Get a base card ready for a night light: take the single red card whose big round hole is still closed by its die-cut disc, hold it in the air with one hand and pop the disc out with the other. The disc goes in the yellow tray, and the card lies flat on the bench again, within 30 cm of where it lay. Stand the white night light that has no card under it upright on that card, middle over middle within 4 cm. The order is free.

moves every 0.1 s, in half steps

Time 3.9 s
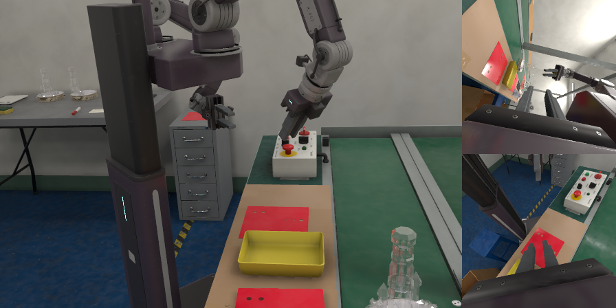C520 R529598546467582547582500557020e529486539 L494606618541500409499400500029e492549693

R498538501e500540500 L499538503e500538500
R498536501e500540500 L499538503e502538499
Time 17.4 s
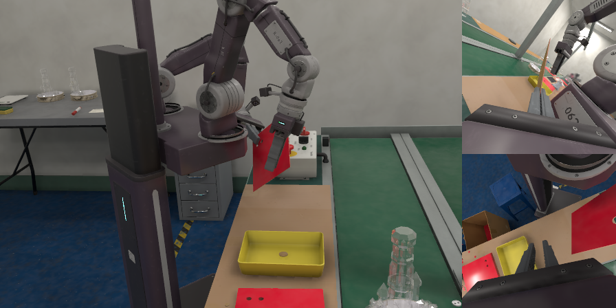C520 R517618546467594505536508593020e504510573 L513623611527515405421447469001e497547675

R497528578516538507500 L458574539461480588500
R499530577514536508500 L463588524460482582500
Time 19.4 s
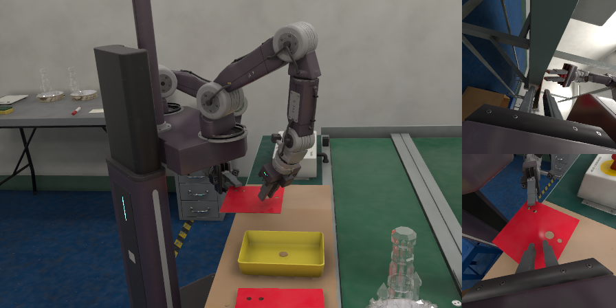C520 R515658586467582547582500557020e536538554 L496664614542501409501400499022e496607686

R499512503
R498514501
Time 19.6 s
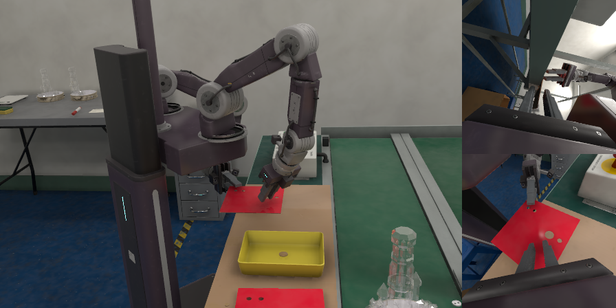C520 R515659586467582547582500557020e537540554 L496664614542501409501400499022e496607686

R498514501
R498514501
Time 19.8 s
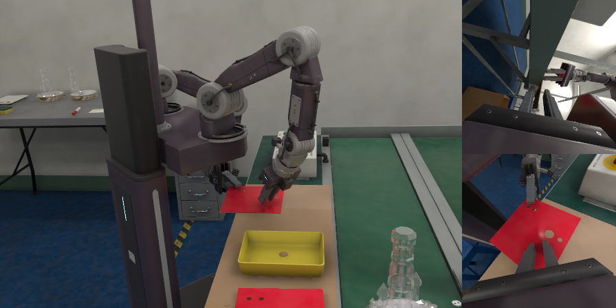C520 R515661586467582547582500557020e538541553 L496664614542501409501400499022e496607686

R500512500
R503508494
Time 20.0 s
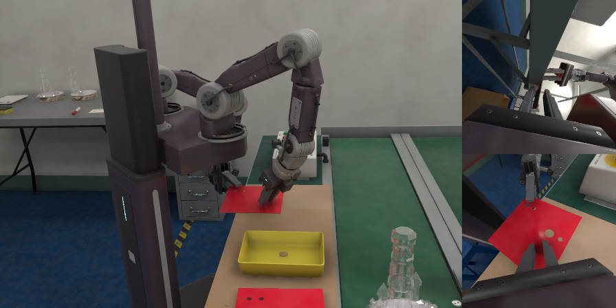C520 R515662586467582547582500557020e539542553 L496664614542501409501400499022e496607686

R508506486500500500500
R519506473
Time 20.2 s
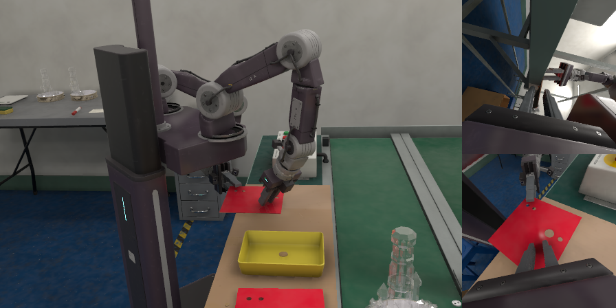C520 R516662585467581548582500557020e539543552 L496664614542501409501400499022e496607686

R529506462499500498500
R530506457
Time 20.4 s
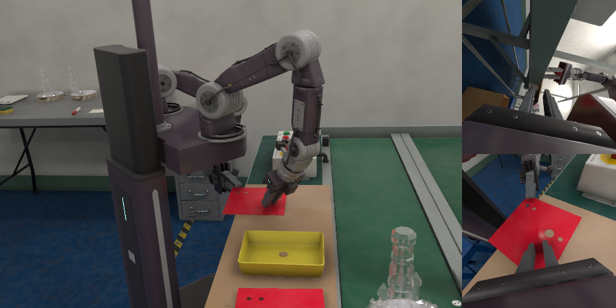C520 R518662581467581548582500557020e538543551 L496664614542501409501400499022e496607686

R530506457
R530506457
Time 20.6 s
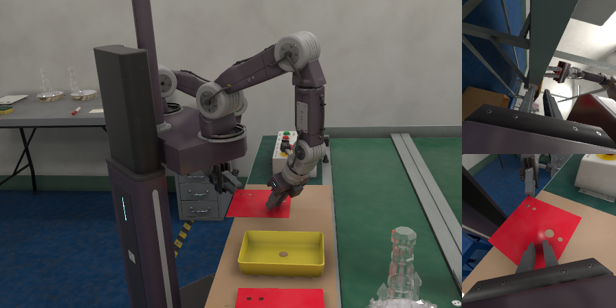C520 R521662577467581549582500557020e537544549 L496664614542501409501400499022e496607686

R530506457
R530506457
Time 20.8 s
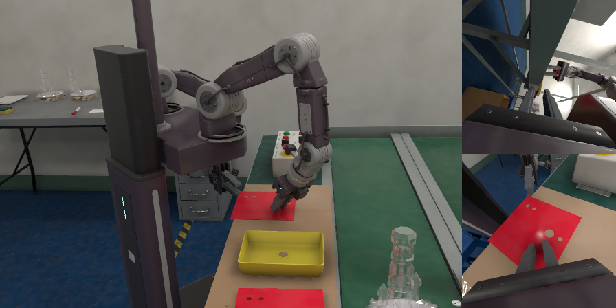C520 R524662573467581549582500557020e536545548 L496664614542501409501400499022e496607686

R530506459
R523506468
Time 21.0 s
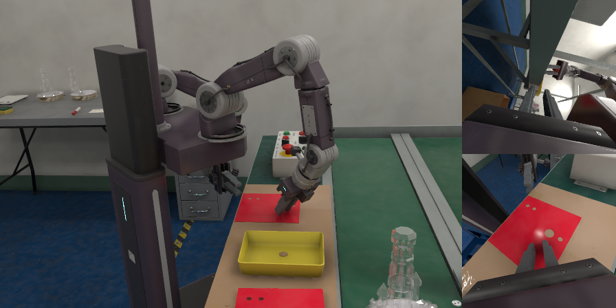C520 R527662569467581549582500557020e536546547 L496664614542501409501400499022e496607686

R514504480
R508494490
